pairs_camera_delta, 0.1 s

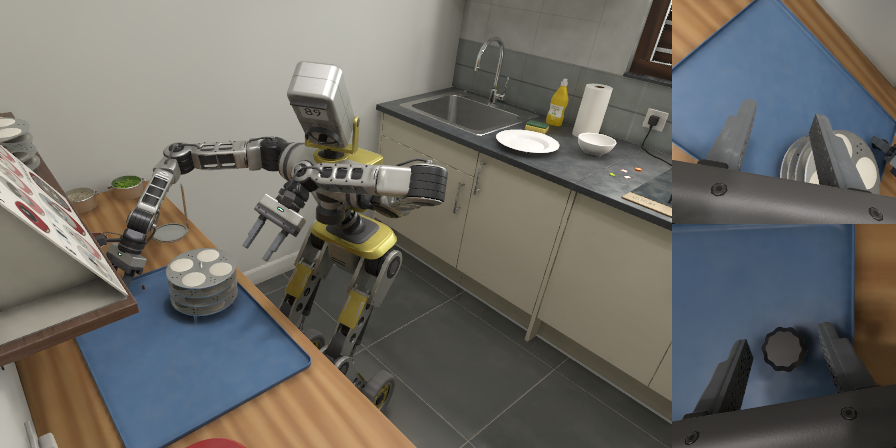R -618 185 1376, -38 92 4, -79 -34 51, 56. L -183 60 1157, -55 83 -11, -83 -52 20, 46. Base. Camera 931, 3 -85 -52

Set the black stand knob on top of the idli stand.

R: position x=+0 y=+0 z=+0 grip=-37 | L: position x=+0 y=+0 z=+0 | base forward=+0 left=+0 turn_left=+0.0
